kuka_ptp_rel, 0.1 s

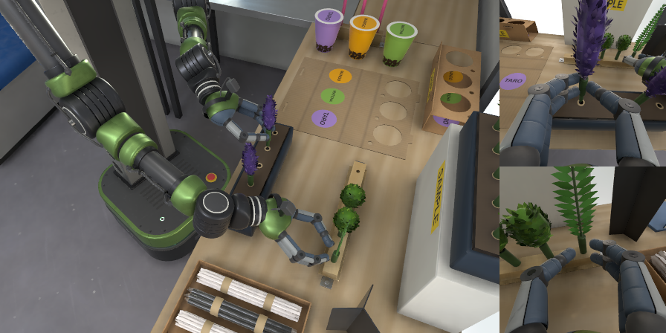R joints -3 24 59 77 -51 16, 790 -74 832, 91 22 -34, 23 -97 0, 20, tips 0 -19 145, 12 18 147, -12 18 146. L joints -38 -13 116 -29 -32 133, 533 42 899, 88 31 -36, 33 -94 0, 6, tips 0 12 144, 12 -11 147, -12 -11 146. Torso joints 576. Base. Camera 901 -387 1524, -42 43 -80, 73 68 -3

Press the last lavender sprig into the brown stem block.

R: GRIP(20.9)
L: GRIP(0.0)
